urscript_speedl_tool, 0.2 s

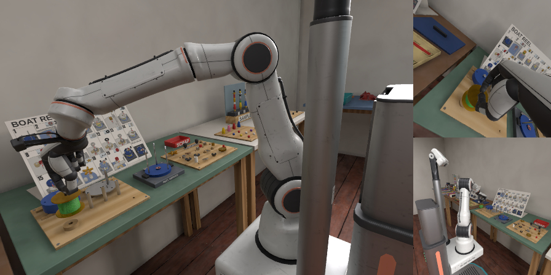R -434 315 573, -5 100 3, -78 -6 62, 0, tips 24 53 154, 27 76 156, 9 64 89, -14 59 80, -31 59 73. Base. Camera 426, -2 30 95, 100 8 0

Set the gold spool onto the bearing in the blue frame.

speedl(in_tool([-0.169, 0.027, -0.152, -0.01, -0.02, 0.48]), a=5)
rq_move(255)
set_thumb([0.000, 0.000, 0.000])
set_index([0.000, 0.000, 0.000])
set_middle([0.000, 0.000, 0.000])
set_ring([-0.004, 0.007, -0.004])
set_little([0.000, 0.000, 0.000])
set_base([0.000, 0.000, 0.00])
